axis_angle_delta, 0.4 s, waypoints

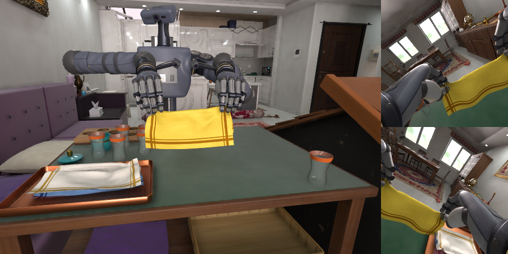R 717 -66 186, 44 13 -89, 90 -6 43, 0, tips 16 46 121, 21 58 125, 4 53 123, -12 52 122, -28 55 109. L 730 115 183, 42 -16 -90, -90 7 -43, 0, tips 16 -44 122, 21 -57 126, 4 -54 124, -12 -50 121, -27 -53 109. Base. Camera 1291 -87 286, -95 18 -26, 19 98 0

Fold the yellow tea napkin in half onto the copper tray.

right position: 0.0 0.0 0.0; thumb: 0.2 1.0 -0.5; index: -0.1 -1.1 -0.4; middle: 0.0 0.0 -0.1; ring: 0.0 0.0 0.0; little: 0.0 0.0 0.0
left position: -0.1 0.0 0.1; rotation: 0.35 -0.70 0.63 0.1; thumb: 0.1 -1.3 -0.5; index: -0.1 1.2 -0.5; middle: 0.0 0.2 -0.1; ring: 0.0 0.0 0.0; little: 0.0 0.0 0.0
base: 0.0 0.0 -9.4
